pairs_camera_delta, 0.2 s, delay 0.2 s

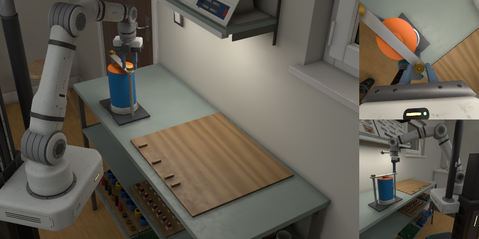R -206 -222 1873, 0 83 56, 99 8 -13, 35. Base. Camera 1099, 0 -84 -54

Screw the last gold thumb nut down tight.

position x=-1 y=+2 z=+0 rotation rx=-0.1 ry=-26.8 rz=-17.5 | base forward=+0 left=+0 turn_left=+0.0
